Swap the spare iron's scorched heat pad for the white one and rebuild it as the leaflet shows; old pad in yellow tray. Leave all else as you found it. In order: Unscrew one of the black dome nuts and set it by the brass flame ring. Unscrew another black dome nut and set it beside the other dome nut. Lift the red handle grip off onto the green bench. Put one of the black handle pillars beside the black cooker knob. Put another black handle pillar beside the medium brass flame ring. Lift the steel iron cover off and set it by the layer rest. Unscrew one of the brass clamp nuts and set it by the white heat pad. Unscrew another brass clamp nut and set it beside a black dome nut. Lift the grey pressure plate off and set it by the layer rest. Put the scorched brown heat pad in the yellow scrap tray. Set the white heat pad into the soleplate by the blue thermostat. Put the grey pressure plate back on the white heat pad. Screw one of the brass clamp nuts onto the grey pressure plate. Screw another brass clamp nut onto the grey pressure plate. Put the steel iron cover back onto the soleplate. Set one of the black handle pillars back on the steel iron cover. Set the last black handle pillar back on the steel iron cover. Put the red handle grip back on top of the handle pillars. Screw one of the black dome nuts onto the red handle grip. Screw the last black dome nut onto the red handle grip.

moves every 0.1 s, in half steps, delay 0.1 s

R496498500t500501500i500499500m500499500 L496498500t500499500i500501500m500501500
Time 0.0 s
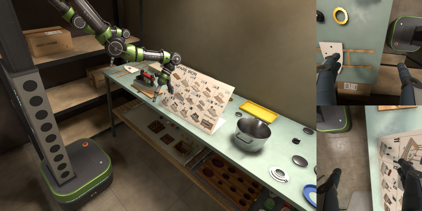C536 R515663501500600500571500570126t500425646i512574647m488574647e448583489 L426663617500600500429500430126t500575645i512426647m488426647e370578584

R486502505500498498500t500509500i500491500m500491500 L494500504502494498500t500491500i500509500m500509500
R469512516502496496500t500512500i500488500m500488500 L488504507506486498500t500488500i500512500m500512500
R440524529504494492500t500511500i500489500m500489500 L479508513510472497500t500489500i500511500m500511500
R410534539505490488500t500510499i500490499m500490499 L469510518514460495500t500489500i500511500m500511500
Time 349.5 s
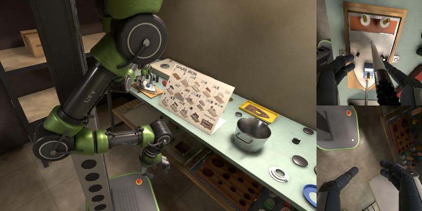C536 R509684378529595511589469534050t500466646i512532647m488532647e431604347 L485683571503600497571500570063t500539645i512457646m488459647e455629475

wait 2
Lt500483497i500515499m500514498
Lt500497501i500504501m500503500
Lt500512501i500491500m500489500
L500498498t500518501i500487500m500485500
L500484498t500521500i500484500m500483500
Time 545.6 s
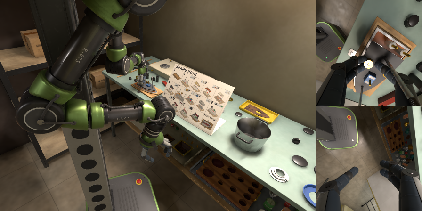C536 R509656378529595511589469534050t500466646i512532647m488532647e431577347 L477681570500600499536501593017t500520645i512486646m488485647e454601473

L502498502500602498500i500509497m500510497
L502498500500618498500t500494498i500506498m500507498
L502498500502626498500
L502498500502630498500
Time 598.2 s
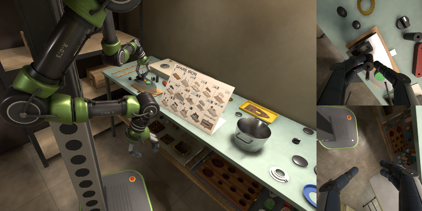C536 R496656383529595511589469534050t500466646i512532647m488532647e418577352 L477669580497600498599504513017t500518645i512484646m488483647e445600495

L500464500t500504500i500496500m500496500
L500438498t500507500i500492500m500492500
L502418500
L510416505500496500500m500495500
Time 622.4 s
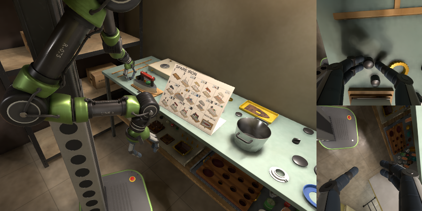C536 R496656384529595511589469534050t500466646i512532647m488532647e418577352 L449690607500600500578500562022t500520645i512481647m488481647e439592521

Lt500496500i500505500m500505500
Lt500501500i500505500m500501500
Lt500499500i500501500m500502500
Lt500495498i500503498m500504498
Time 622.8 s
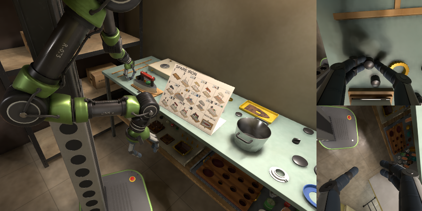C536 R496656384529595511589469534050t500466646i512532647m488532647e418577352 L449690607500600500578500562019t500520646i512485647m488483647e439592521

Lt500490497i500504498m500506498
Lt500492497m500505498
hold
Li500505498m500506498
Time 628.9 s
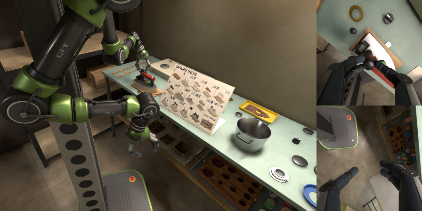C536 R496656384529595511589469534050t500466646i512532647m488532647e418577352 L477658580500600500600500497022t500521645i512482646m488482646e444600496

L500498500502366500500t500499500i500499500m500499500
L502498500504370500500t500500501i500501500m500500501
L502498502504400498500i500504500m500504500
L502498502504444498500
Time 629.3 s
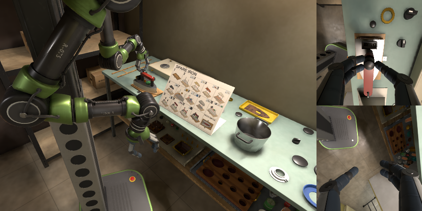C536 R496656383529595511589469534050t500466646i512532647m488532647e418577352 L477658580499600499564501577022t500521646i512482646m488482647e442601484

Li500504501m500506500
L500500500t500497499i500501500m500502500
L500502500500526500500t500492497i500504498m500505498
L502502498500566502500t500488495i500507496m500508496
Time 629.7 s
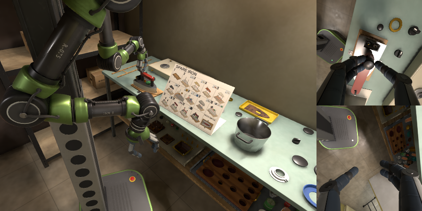C536 R496656383529595511589469534050t500466646i512532647m488532647e418577352 L477658580500600501552499586019t500520646i512484647m488484647e442601483

L502502498500604500500t500486495i500510496m500511496
L502500498500626500500t500487495m500510496
L500500498500634498500t500491497i500506498m500507498
L500498498500636498500m500506498
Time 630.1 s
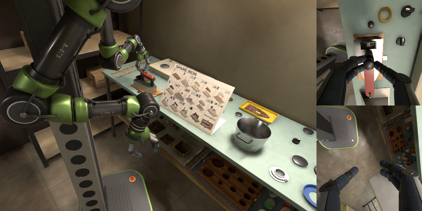C536 R496656384529595511589469534050t500466646i512532647m488532647e418577352 L477658580499600500591501541015t500518645i512485646m488485646e443601490

L500498498500636498500
L500498498500638500500t500490497i500507498m500508497
L500498498498618500500t500495499i500504499m500504499
L500498498498574500500t500499500i500501500m500501500
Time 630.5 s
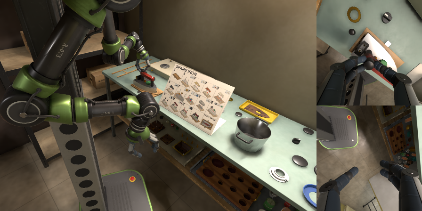C536 R496656384529595511589469534050t500466646i512532647m488532647e418577352 L477658580500600501596500471015t500518645i512485646m488485646e445599500

L500498498498512500500t500502500i500499500m500499500
L500500498500444500500t500503500i500498500m500498500
L500500500500396500500
L500500498500370500500
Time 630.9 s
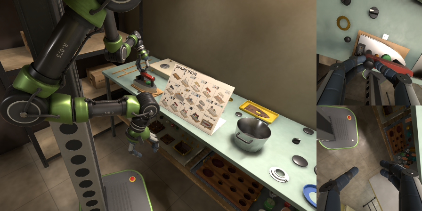C536 R496656384529595511589469534050t500466646i512532647m488532647e418577352 L477658580500600500588500452019t500520645i512484646m488483647e446598504

L500498498500362500500i500499500
L500498498502360500500
L500498500504364500500t500499500i500499500m500499500
L502498502504368498500i500498500m500498500
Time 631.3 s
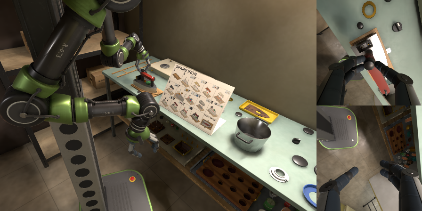C536 R496656383529595511589469534050t500466646i512532647m488532647e418577352 L477658580499600499592501540022t500521645i512482646m488482647e443601488

L502496502504384498500t500501500i500505500m500505500
L502496502504426498500i500505500
hold
Lt500499500i500501500m500502499
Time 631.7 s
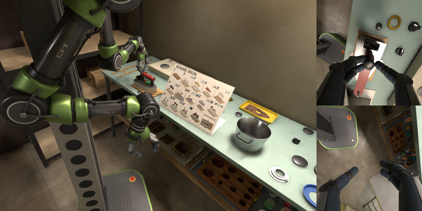C536 R496656383529595511589469534050t500466646i512532647m488532647e418577352 L477658580500600500553500585020t500522645i512484647m488484647e442601483

L500500500500512500500t500493498i500504498m500505497
L502500500500550500500t500488496i500508496m500509496
L502500498498588500500t500487495i500510495m500511495
L502498498500618500500i500509496m500510496
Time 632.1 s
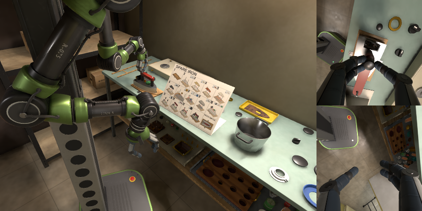C536 R496656383529595511589469534050t500466646i512532647m488532647e418577352 L477658580500600500564500577016t500518644i512486646m488485646e443601484

L502498498500632500500t500491497i500508497m500509497
L502498498500636498500t500493498i500506498m500507498
L500498498500638498500
L500498498500636498500i500507498
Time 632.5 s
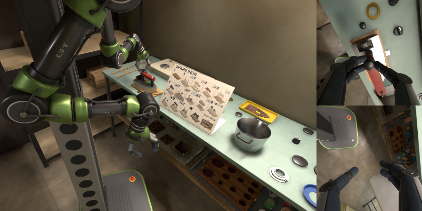C536 R496656384529595511589469534050t500466646i512532647m488532647e418577352 L477658580499600501600501510015t500518644i512486646m488485646e444600495

L500498498500630498500t500491497i500508497m500509497
L502498498498590500500t500493498i500506498m500507498
L502496498498548500500t500492497i500507497m500508497
Lt500491497i500509497m500510496
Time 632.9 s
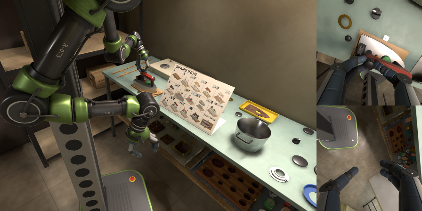C536 R496656384529595511589469534050t500466646i512532647m488532647e418577352 L477658580501600500583500445015t500518644i512486646m488485646e446598505

Lt500489496i500510497m500511496
hold
hold
L500498498t500495498i500505498m500506498
L500498498500492500500t500501500i500500499m500501500
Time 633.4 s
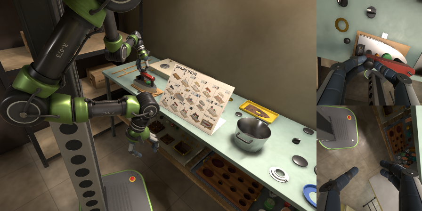C536 R496656384529595511589469534050t500466646i512532647m488532647e418577352 L477658580500600500581500442015t500518644i512486646m488485646e446598506

L500498498500454500500t500502500i500498500m500499500
L500498500500410500500t500502500i500498500m500498500
L500500498500378500500
L500498498500366500500
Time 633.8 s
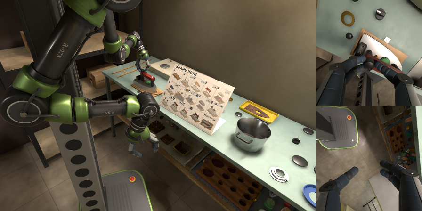C536 R496656384529595511589469534050t500466646i512532647m488532647e418577352 L477658580500600500598500481020t500521644i512483646m488483647e445599499

L500498498502362500500
L500498500502362500500
L500500500502366500500t500498500
L500498500504374500500t500500501i500499500m500503500
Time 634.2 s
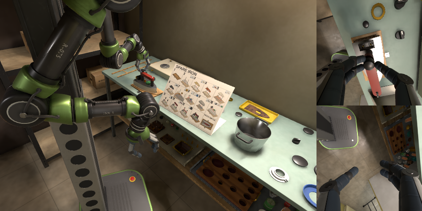C536 R496656383529595511589469534050t500466646i512532647m488532647e418577352 L477658580499600499581501559021t500521644i512483646m488482647e443601487

L500498500504408500500t500502501m500505500
Lm500502500
Lt500497499i500503499m500503498
L500500500500500500500t500491497i500507498m500507497
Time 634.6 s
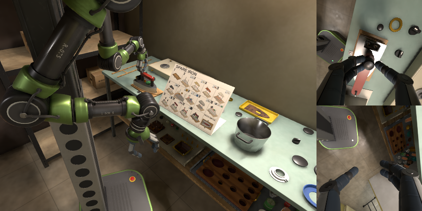C536 R496656383529595511589469534050t500466646i512532647m488532647e418577352 L477658580500600500551500586021t500522645i512483646m488484647e442601483

L500500500500534500500t500486495i500511497m500511496
L500500498500574500500t500490497i500508498m500509497
L500498498500610500500t500493498i500506498m500507497
L502498498500628498500
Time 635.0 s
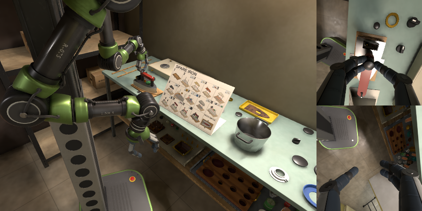C536 R496656383529595511589469534050t500466646i512532647m488532647e418577352 L477658580499600500577501563015t500518644i512486646m488486646e443601485

L502498498500634498500
L502498498500636498500i500505499m500506498
L500498498500638498500
L500498498500638498500
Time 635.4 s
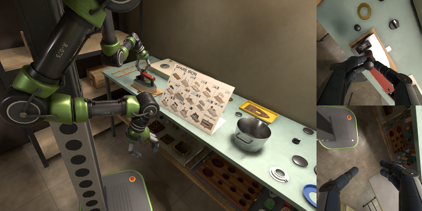C536 R496656384529595511589469534050t500466646i512532647m488532647e418577352 L477658580500600501599500487016t500518644i512486646m488485646e445600497

L500498498498610498500t500497499i500502499m500503499
L500498498498564500500t500501500i500500499m500500499
L500498498498496500500t500502500i500498500m500499500
L500498498500432502500m500499500
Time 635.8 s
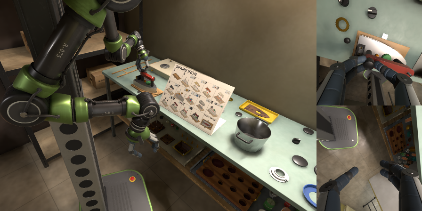C536 R496656384529595511589469534050t500466646i512532647m488532647e418577352 L477658580501600500582499443017t500519644i512485646m488484646e446598505

L500498498500388500500i500499500
L500498498500368500500
L500498498500362500500
L500498500502362500500
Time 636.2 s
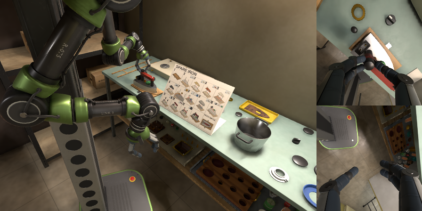C536 R496656383529595511589469534050t500466646i512532647m488532647e418577352 L477658580500600500600500503020t500521644i512484646m488483646e444600497

L500498500502364500500
L500498500504370500500
L502498502504392498500t500502501i500498501m500504500
L502498502504434498500
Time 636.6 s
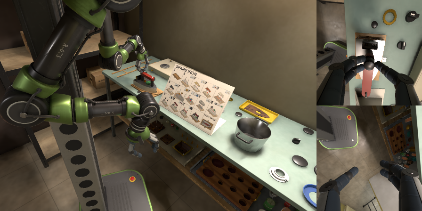C536 R496656383529595511589469534050t500466646i512532647m488532647e418577352 L477658580499600500561501579021t500521644i512483646m488483646e443601484

L502498500t500500501i500500501m500501500
Lt500494498i500505498m500504498
L500500500500520500500t500489496i500509497m500508496
L500500500500560502500t500488495i500510496m500510496
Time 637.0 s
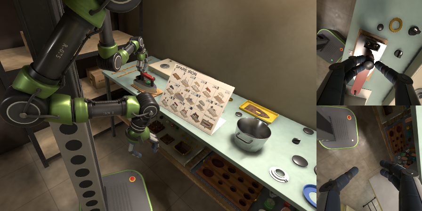C536 R496656383529595511589469534050t500466646i512532647m488532647e418577352 L477658580500600501551500586018t500519645i512483646m488484646e442601483

L500498498500596500500t500493498i500506498m500507498
L500498498500622500500t500493498i500506498m500507498
L500498498500632498500t500492498i500507498m500508498
L500498498500636498500t500491497
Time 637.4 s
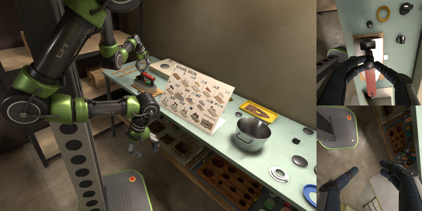C536 R496656383529595511589469534050t500466646i512532647m488532647e418577352 L477658580499600500593501536015t500518644i512485646m488486646e443601489

L500498498500638498500t500490497i500508498m500508497
L500498498500638498500t500489496i500508497
L500498498498624500500t500493498i500505498m500505498
L502498498498582500500t500499500i500501500m500501500
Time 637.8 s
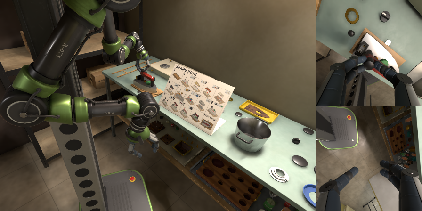C536 R496656384529595511589469534050t500466646i512532647m488532647e418577352 L477658580500600501594500465015t500518644i512486646m488486646e445599499

L502498498498526500500t500501500i500499500m500499500
L500498498500456500500t500502500i500498500m500499500
L500498500500404500500
L500498498500374500500
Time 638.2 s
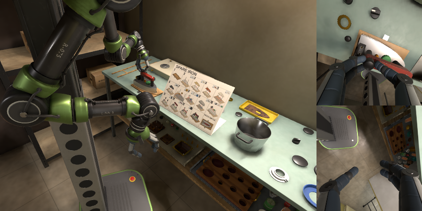C536 R496656384529595511589469534050t500466646i512532647m488532647e418577352 L477658580500600500594500465020t500520644i512483646m488484646e445599501

L500498498500364500500
L500498498502362500500
L500498500502364500500
L500498500502368498500
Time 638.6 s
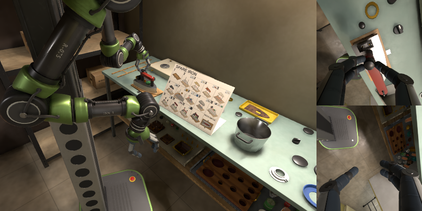C536 R496656383529595511589469534050t500466646i512532647m488532647e418577352 L477658580499600499589501545020t500521644i512483646m488484646e443601488

L500498502504378498500t500503501i500503500m500503500
L502498500504416498500m500499500
Li500503501
Li500504501
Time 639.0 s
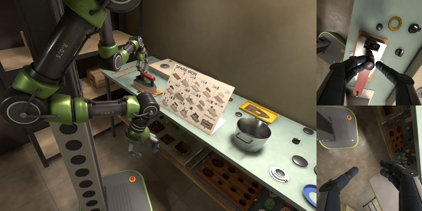C536 R496656383529595511589469534050t500466646i512532647m488532647e418577352 L477658580500600501552499586022t500523645i512485646m488483647e442601483

L502500500500506500500t500496499i500502499m500505499
L500500498500542500500t500490497i500506497m500509497
L500500498500582500500t500486495i500509495m500512496
L502500500500614500500t500489496
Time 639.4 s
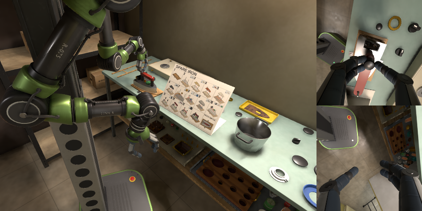C536 R496656383529595511589469534050t500466646i512532647m488532647e418577352 L477658580500600500562500579017t500520644i512486646m488486646e442601483

L502498500500630500500t500491498i500507498m500508498
L502498500500636498500t500492498
L502498498500638498500i500508498
L502498498500638498500t500491497i500509497m500509497
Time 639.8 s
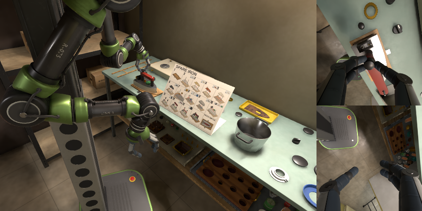C536 R496656384529595511589469534050t500466646i512532647m488532647e418577352 L477658580500600501599500514015t500519644i512486646m488486646e444601491

L502498498500634500500t500490496m500510496
L502498498498600500500
L502498498498554500500
hold
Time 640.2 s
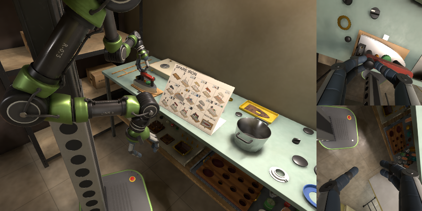C536 R496656384529595511589469534050t500466646i512532647m488532647e418577352 L477658580500600500583500444015t500518644i512486646m488486646e446598505

L500498496500504500500
hold
hold
L500498498t500492497i500508497m500509497
L500498498500492500500t500497499i500503499m500504499
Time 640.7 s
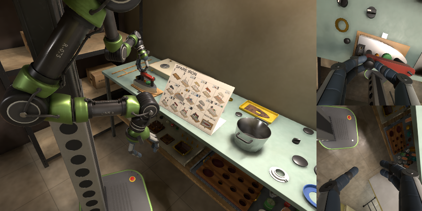C536 R496656384529595511589469534050t500466646i512532647m488532647e418577352 L477658580501600500581499442015t500518644i512486646m488486646e446598506

L500498500500454500500t500501500i500499500m500499500
L500500500500408502500t500502500i500498500m500498500
L500500500500376502500i500498500
L500500498500364500500
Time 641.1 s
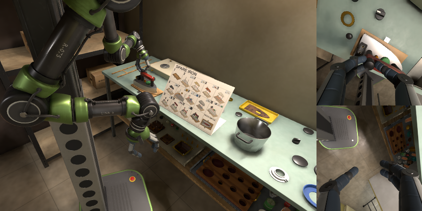C536 R496656384529595511589469534050t500466646i512532647m488532647e418577352 L477658580500600500598500480020t500521644i512485646m488483647e445599499

L500498498502362500500
L500498500502362500500
L500498500504366500500
L500498500504372500500t500501501i500502500m500502500
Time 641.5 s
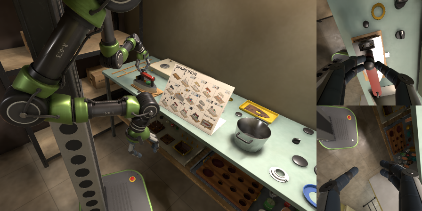C536 R496656383529595511589469534050t500466646i512532647m488532647e418577352 L477658580499600499581501559020t500521644i512484646m488483646e443601487

L502498500504408498500t500503501i500499500m500505500
L502498502504450498500i500499500m500501500
Lt500497499i500503499m500504498
L500498500500500500500t500491498i500507498m500508497
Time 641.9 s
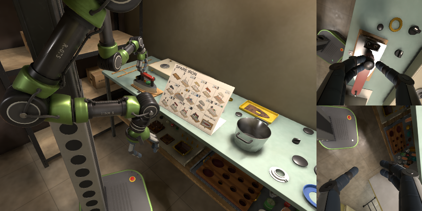C536 R496656383529595511589469534050t500466646i512532647m488532647e418577352 L477658580500600501551499586023t500523645i512484646m488483647e442601483

L500498500500534502500t500486495i500511496m500511495
L500498500500576502500t500489496
L500498500500610500500t500490496i500510496m500511496
L500498500500628498500t500490497i500509497
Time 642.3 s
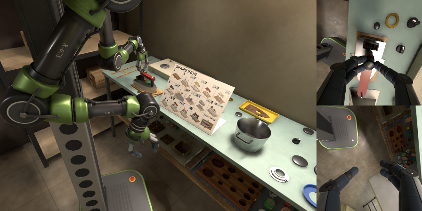C536 R496656383529595511589469534050t500466646i512532647m488532647e418577352 L477658580499600500571501570015t500518644i512486646m488485646e443601484

L502498500500636498500
L502498498500638498500
L500498498500638498500
L500498498498638498500m500510497
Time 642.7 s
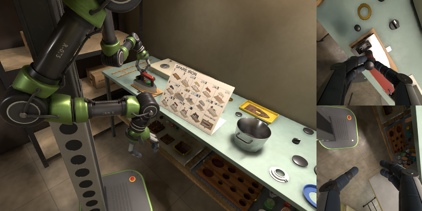C536 R496656383529595511589469534050t500466646i512532647m488532647e418577352 L477658580500600501599501487015t500518644i512487646m488485646e445600497

L500498498498610498500t500495499i500504499m500505499
L500498498498566500500t500500499i500499500m500499500
L500498498498498500500t500502500i500498500m500498500
L500498498498434500500
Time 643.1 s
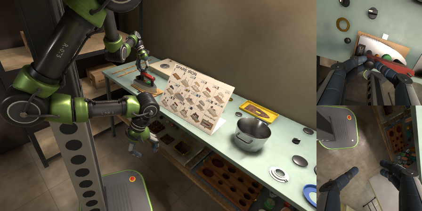C536 R496656384529595511589469534050t500466646i512532647m488532647e418577352 L477658580501600501584500445018t500520644i512485646m488484647e446598505

L500498498498388500500
L500498498500368500500
L500498498500362500500
L500498498502362500500
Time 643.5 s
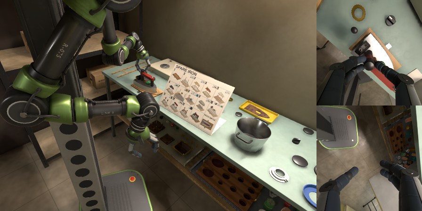C536 R496656384529595511589469534050t500466646i512532647m488532647e418577352 L477658580499600500599501514020t500521644i512485646m488482647e444600493

L500498498502364500500t500498500m500501499
L500500500502370500500
L500500500502392498500t500503501i500499501m500505500
L502498500504434498500t500502501m500499501
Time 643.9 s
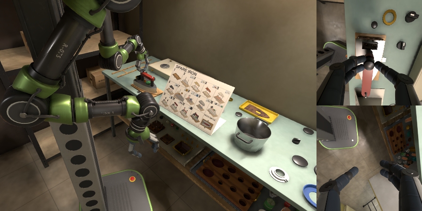C536 R496656383529595511589469534050t500466646i512532647m488532647e418577352 L477658580500600499561501579020t500520644i512484646m488482646e443601484

L502498500t500497499i500502499m500503499
Lt500491497i500507497m500507497
L500500500500520502500t500487495i500510496m500511496
L500500500500560502500
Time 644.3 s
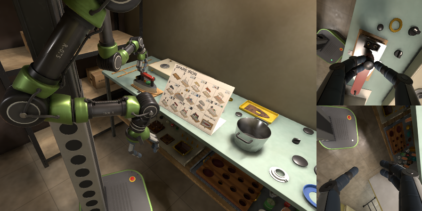C536 R496656383529595511589469534050t500466646i512532647m488532647e418577352 L477658580500600501553499585016t500518644i512485646m488484646e442601483

L500498500500598500500t500490497i500509497
L500498498500622500500
L500498498500632498500
L500498498500636498500
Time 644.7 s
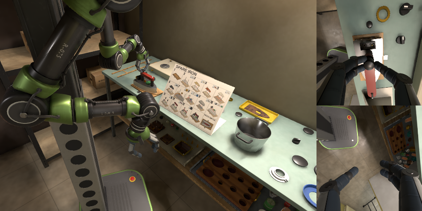C536 R496656383529595511589469534050t500466646i512532647m488532647e418577352 L477658580499600501593501536015t500518644i512486645m488485646e443601489

L500498498498638498500
L500498498498638500500
L500498498498624500500t500493498i500505498m500506498
L500498498498584498500t500498500i500501500m500501500
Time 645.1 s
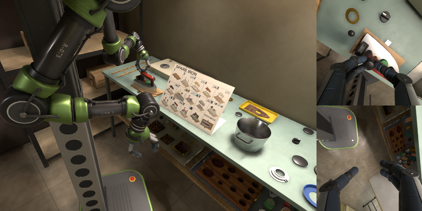C536 R496656384529595511589469534050t500466646i512532647m488532647e418577352 L477658580500600501590501457015t500518644i512486645m488485646e446598502

L500498498498528498500t500501500i500499500m500499500
L500498498498458500500t500501500i500499500m500499500
L498498500500404502500
L498500498500374502500
